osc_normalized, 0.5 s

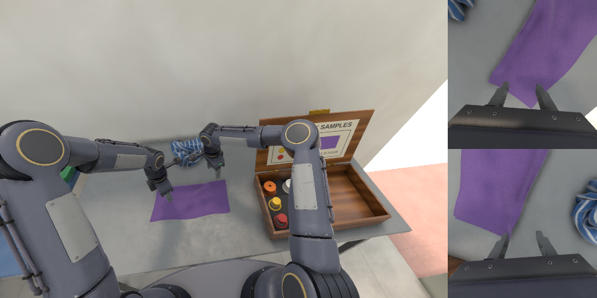R 549 -33 865, -1 0 -100, 88 48 -1, 56. L 460 172 869, 0 0 -100, -88 -47 0, 56. Base. Head -8 47. Camera 53 -10 1545, 67 -9 -73, -14 -99 0

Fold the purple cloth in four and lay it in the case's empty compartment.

[-0.033, 0.269, -0.006, -0.003, 0.007, 0.751, -0.02, -0.386, -0.277, -0.003, 0.004, -0.009, 0.767, -0.02, 0.000, 0.000, 0.000, 0.000, 0.000]
